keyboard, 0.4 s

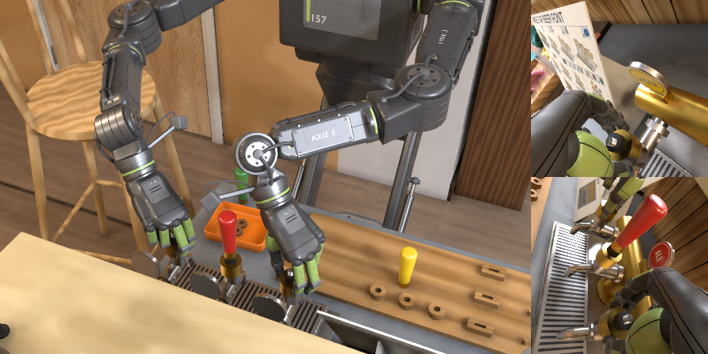R -175 831 803, 1 100 0, 62 0 -78, 30, tips 15 24 124, 23 68 125, 6 69 125, -10 40 63, -21 39 56. L 24 830 712, 0 100 0, -63 0 78, 30, tips 15 -25 124, 24 -69 125, 6 -70 125, -10 -40 63, -21 -39 57. Base. Camera 985, -1 65 76, 100 2 0

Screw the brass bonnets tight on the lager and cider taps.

R> e30 j1 x15 thumb 0 -5 3 index 1 2 1 middle 0 1 1 ring 0 0 -3 little 0 0 -2 L> d2 w1 e29 x15 thumb 0 -4 -1 index -1 1 -1 middle 0 1 -1 ring 0 0 -3 little -1 0 -2
